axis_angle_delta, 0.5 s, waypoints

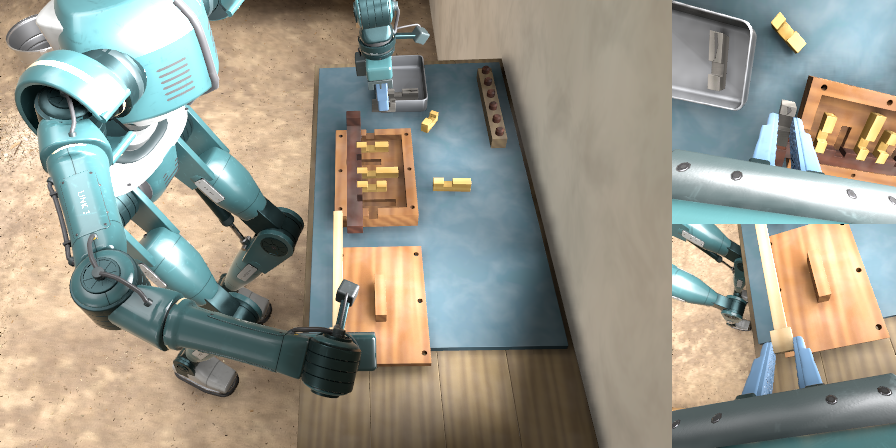R 511 -345 890, -21 55 -81, 94 34 -1, 23. L 412 198 896, 9 2 -100, 33 -94 1, 15. Base. Camera 714 -782 1756, -25 58 -77, 94 34 -5

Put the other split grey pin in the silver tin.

right position: 0.0 0.0 0.0; gripper: 0.7
left position: -0.5 13.0 -0.6; rotation: 0.90 0.43 0.09 0.3; gripper: 0.7
base: 0.0 0.0 0.0
